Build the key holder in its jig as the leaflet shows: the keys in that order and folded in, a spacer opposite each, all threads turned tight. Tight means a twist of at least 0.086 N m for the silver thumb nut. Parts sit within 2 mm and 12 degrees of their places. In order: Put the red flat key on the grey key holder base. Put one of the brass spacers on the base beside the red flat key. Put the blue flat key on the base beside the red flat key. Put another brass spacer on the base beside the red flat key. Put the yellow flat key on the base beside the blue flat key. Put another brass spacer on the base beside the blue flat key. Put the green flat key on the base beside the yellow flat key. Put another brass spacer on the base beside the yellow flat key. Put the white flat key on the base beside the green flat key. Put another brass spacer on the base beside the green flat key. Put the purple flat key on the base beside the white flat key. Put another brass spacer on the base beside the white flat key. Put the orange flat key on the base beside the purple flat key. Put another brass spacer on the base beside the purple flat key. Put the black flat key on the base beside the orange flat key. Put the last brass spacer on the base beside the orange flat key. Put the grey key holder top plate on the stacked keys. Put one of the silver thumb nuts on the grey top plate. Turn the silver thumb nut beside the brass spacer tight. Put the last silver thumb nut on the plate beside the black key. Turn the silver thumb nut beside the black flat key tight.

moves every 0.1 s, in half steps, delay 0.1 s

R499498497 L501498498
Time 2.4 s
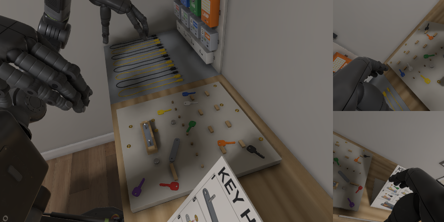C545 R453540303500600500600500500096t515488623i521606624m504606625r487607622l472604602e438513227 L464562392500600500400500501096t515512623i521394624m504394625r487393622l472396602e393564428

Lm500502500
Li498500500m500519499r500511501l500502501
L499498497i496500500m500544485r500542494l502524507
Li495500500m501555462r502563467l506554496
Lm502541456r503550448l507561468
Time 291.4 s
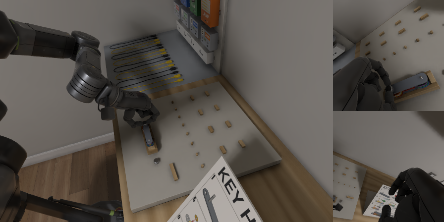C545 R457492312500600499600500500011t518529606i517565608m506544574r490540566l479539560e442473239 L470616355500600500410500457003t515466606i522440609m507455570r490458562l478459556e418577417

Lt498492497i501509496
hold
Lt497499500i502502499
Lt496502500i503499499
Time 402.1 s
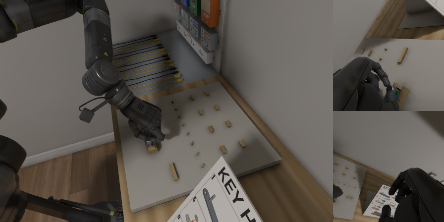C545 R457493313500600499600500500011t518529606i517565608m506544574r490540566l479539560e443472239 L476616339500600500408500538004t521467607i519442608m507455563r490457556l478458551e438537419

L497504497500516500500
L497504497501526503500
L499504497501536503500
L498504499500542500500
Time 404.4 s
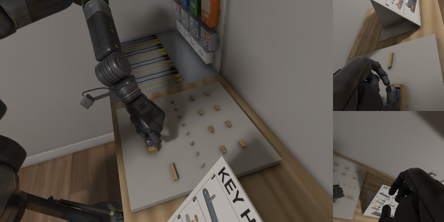C545 R457492312500600499600500500011t518529606i517565608m506544574r490540566l479539560e443472239 L476616338500600499428501570009t520470606i519438609m507455563r490457556l478458551e436530421

Lt498501500m500500506r500500505l500502503
L499500497502484501500i499500499m500500506r500500503l501502505
L498500499502454501500m500501505r500500502l501501504
L497500501502430501500t499500500m500501504r500500502
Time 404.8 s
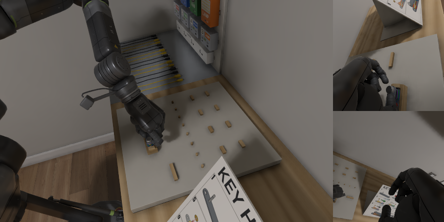C545 R457493312500600499600500500011t518529606i517565608m506544574r490540566l479539560e443472239 L476616338500600500424500565012t518472606i518434608m507456571r490459561l478461556e436530421

L497498501500418500500r500500502e517550481
L498496499501418498500r500500502l500500502
L499498497501418498500r500500502e543538456
L499498497501418498500
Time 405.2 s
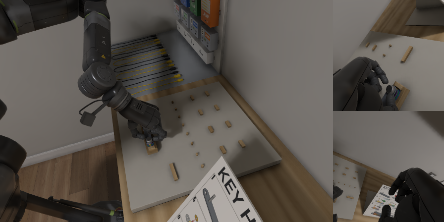C545 R457493313500600499600500500011t518529606i517565608m506544574r490540566l479539560e443473239 L475616339500600500401500511011t517472606i517434608m507457574r490459564l478461559e441542416

L497498497500418500500r500501501e548536441
L496498499500416500500r500501501
L496498499502416501500
L496500499502416501500e537538435
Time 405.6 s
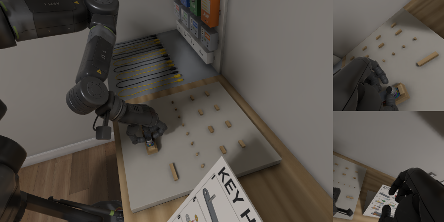C545 R457493312500600499600500500011t518529606i517565608m506544574r490540566l479539560e443473240 L475616339500600499410500457011t517472606i517434608m507457574r490460566l478461560e449549405

L497500497502418501500e537524435
L497500497502434501500e531506447
L497500497502464501500
L499500497
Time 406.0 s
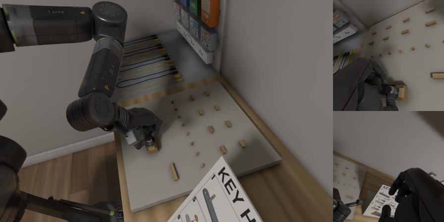C545 R457492312500600499600500500011t518529606i517565608m506544574r490540566l479539560e443472240 L475616339500600500436500423011t517472606i517434608m507457574r490460566l478461560e454552395

hold
hold
hold
hold
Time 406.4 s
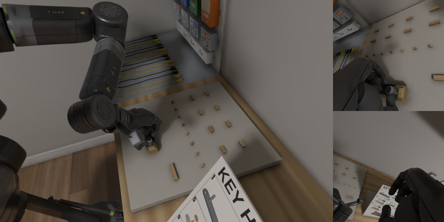C545 R457493313500600499600500500011t518529606i517565608m506544574r490540566l479539560e443472240 L475617339500600500436500423011t517472606i517434608m507457574r490460566l478461560e454552395

Lt500497500i500503500
Lt500495500i500505500
hold
Li500505500
Lt500503500i501505500
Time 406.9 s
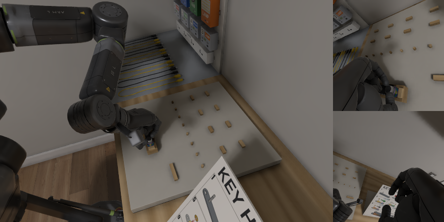C545 R457493312500600500600500500011t518529606i517565608m506544574r490540566l479539560e443472240 L475616339500600500436500423005t517468606i518439608m507457574r490460566l478461560e454552395

Li501505500
Lt501496498i501504498r500500499l501500499
Lt501489495i501508494m500500497r500500497l501500497
Lt502484493i503512492
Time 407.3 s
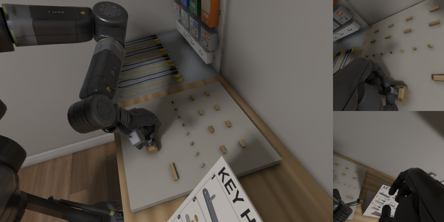C545 R457493312500600499600500500011t518529606i517565608m506544574r490540566l479539560e443472240 L475616339500600500436500423004t518468606i519442608m507457574r490460565l479461559e454552395

Lt502487493i503513491m500500497r500500497l501500497
Lt501487494i503514492m500500497r500500497l501500497
Lt500492497i502510495m500500497
Lt500494498i501508496m500500497r500500497l500500498
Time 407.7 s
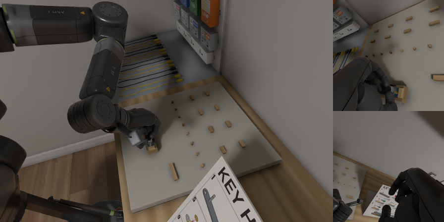C545 R457493312500600499600500500011t518529606i517565608m506544574r490540566l479539560e443472240 L475616339500600500436500423003t518467606i518441608m507456569r490460561l479461555e454552395

Lm500500497r500499497l500500498
L498500499500504500500t500494497i502508495m500500497l500500498
L498500499500514500500i502509495m500500497r500499498l500499498
L498500499500522500500t500493496i502510494r500499498
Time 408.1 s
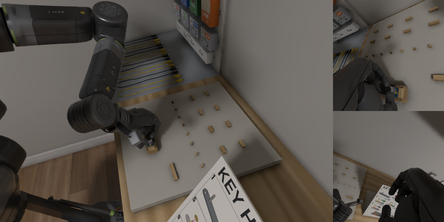C545 R457493312500600500600500500011t518529606i517565608m506544574r490540566l479539560e443472240 L475616339500600500435500424003t518467606i518441608m507456565r490459558l479461553e454552395

L500502500500524500500t500491496i502511494m500499498l500499499
L500502500500524500500t500490495i503512493r500499499l500499499
L500502500500524500500t500488494i503514491r500498499
L501502498500522500500t499486493i501515490l500499499
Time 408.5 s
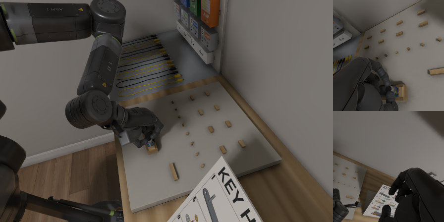C545 R457492312500600500600500500011t518529606i517565608m506544574r490540566l479539560e443472240 L475616339500600500423500437003t519467606i522442608m507455563r490458556l478459551e453550399

L501502498500516500500i499515490
L498502499500512500500
L497502501500508500500t501486492e499492502
L497502501502508501500
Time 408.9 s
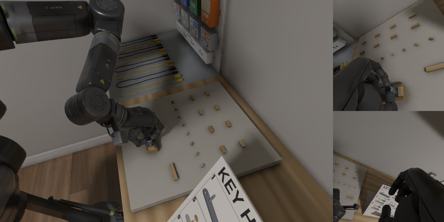C545 R457493312500600500600500500011t518529606i517565608m506544574r490540566l479539560e443472239 L475616339500600499417500444003t518467606i519441609m507455563r490457556l478459551e452549401

L498502499502508501500
L500502500500508500500
L500502500500508500500
L498502499500510500500
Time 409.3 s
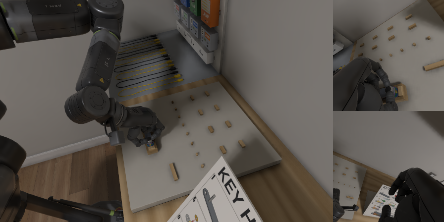C545 R457492312500600500600500500011t518529606i517565608m506544574r490540566l479539560e443472239 L475616339500600500415500447003t519467606i519441609m507455563r490457556l478459551e452548401

L498502499500510500500
L500502500500508500500
L500502500500508500500
L498504499500508500500
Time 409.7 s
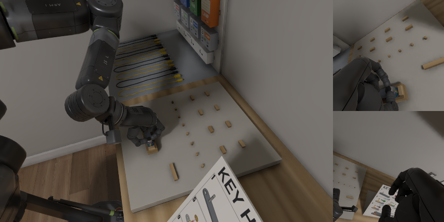C545 R457492312500600499600500500011t518529606i517565608m506544574r490540566l479539560e443472240 L475616339500600499412500453003t519467606i519441609m507455563r490457556l478459551e451547403

L498504499502508501500
L500502500502508501500
L500502500500510500500
L500504500500510500500
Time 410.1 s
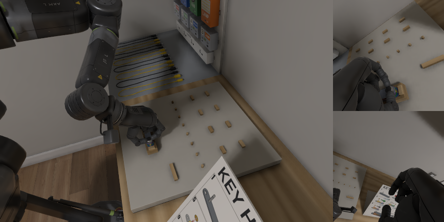C545 R457493312500600500600500500011t518529606i517565608m506544574r490540566l479539560e443472240 L475616339500600500409500458003t520467606i519441609m507455563r490457556l478459551e451546404

L498504499500508500500
L500504500502512501500t498486492i503516489
L500504500502518501500
L500502500500520500500
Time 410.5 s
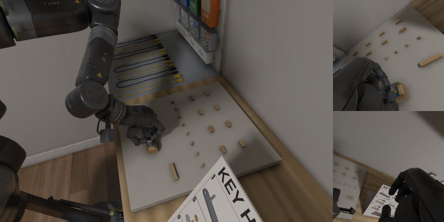C545 R457492312500600499600500500011t518529606i517565608m506544574r490540566l479539560e443472240 L475616339500600500407500464004t520467606i518441609m507455563r490457556l478459551e450546405

L500502500500516500500
L500502500500510500500
L500502500500508500500
L500504500500508500500t496486493e499490504
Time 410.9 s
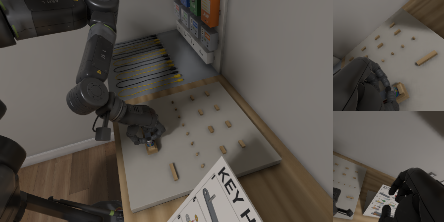C545 R457492312500600499600500500011t518529606i517565608m506544574r490540566l479539560e443472240 L475616339500600499404500473004t521467606i518441609m507455563r490457556l478459551e448544407

L498502499500510500500e497492501
L498502499502512501500
L500504500502518501500
L500498500500496500500
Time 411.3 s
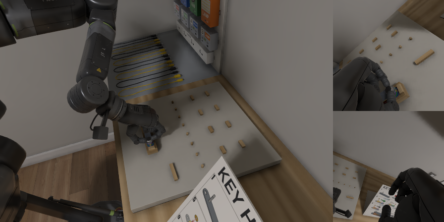C545 R457492312500600500600500500011t518529606i517565608m506544574r490540566l479539560e443472239 L475616339500600500402500479004t521467606i518441609m507455563r490457556l478459551e448543408

hold
Li504517488
hold
hold
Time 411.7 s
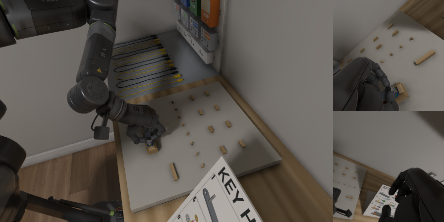C545 R457493312500600500600500500011t518529606i517565608m506544574r490540566l479539560e443472239 L475616339500600499403500475004t520467607i518441609m507455563r490457556l478459551e448543408

hold
hold
L501500498501508498500
L501500498501516498500
L501500498501522498500t496486492
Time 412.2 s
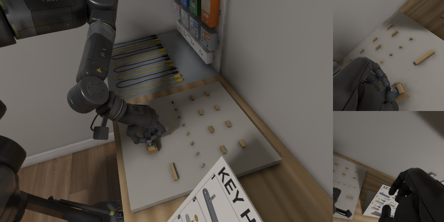C545 R457492312500600500600500500011t518529606i517565608m506544574r490540566l479539560e443472239 L475616339500600500402500478004t520467606i518441609m507455563r490457556l478459551e448543408

L500500500500522500500
L500500500502518501500e492490510
L498500499502512501500
L498500499500508500500
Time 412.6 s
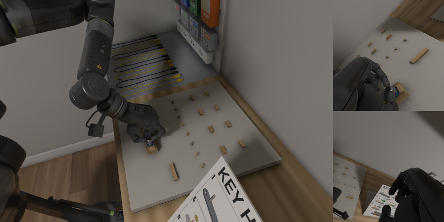C545 R457492312500600499600500500011t518529606i517565608m506544574r490540566l479539560e443472240 L475616339500600500400500491004t520467606i518441609m507455563r490457556l478459551e446541411

L500500500500508500500
L500500500500508500500
L500500500501508498500
hold
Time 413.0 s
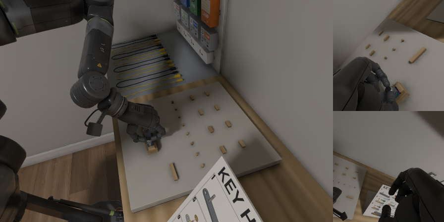C545 R457492312500600499600500500011t518529606i517565608m506544574r490540566l479539560e443472239 L475616339500600500400500495004t520467606i518441609m507455563r490457556l478459551e445541412

hold
hold
Lt497493496i502510494
L498496499t501500500i500501500
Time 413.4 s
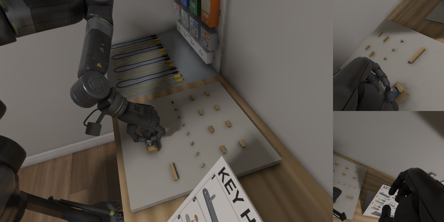C545 R457492312500600500600500500011t518529606i517565608m506544574r490540566l479539560e443472239 L475616339501600500400501496004t520467606i518441609m507455563r490457556l478459551e445541412

L496480499t500501500i500499500
L489458496t500502500i500498500e501474504
L468428489t500503500i500497500e503458503
L447412482t499506500i499492499m500501504r500502504l500501503
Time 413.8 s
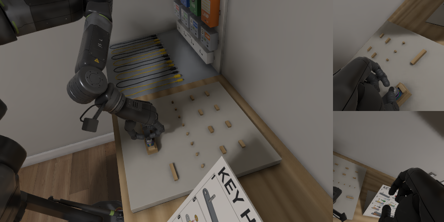C545 R457493313500600499600500500011t518529606i517565608m506544574r490540566l479539560e443472240 L474612339501600500400501496006t520469606i518440609m507455563r490457556l478459551e445539413

L445416481t497511501i498488499m500500506r500501504
L457436485t497510500i498488499m500500506r500502507l501502506
L478464490501500503500m499500506l501501503
L491486495m499501505r499500503
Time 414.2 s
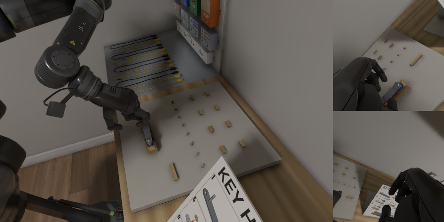C545 R457492312500600500600500500011t518529606i517565608m506544574r490540566l479539560e443472239 L465597336501600500400501496023t517480607i517427608m507456569r490459562l478460555e446532412

Li500499500r500500502l500500502
Lm500500502r500500502l500500503
Lt499500500l500500502
Lr500500502l500500502
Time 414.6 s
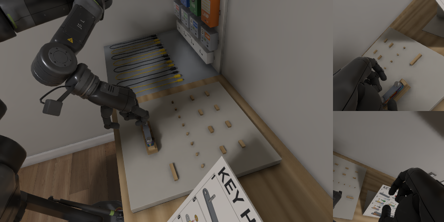C545 R457493313500600499600500500011t518529606i517565608m506544574r490540566l479539560e443472240 L465597336500600500400500496025t517481606i516425608m506457574r490459565l478461558e446531412

hold
hold
Ll501500500
hold
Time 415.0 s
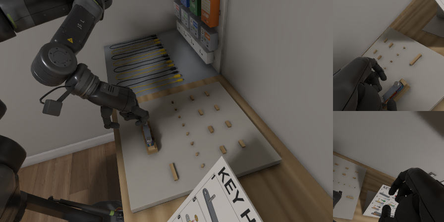C545 R457493313500600499600500500011t518529606i517565608m506544574r490540566l479539560e443472240 L465597336500600500400500496025t516481606i516425608m506456574r490459566l478461560e446531412

hold
hold
hold
hold
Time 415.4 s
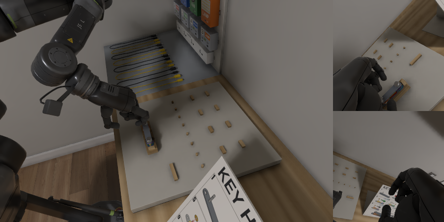C545 R457493313500600499600500500011t518529606i517565608m506544574r490540566l479539560e443472240 L465597336500600500400500496025t516481606i516425608m506456574r490459566l479461559e446531412

done
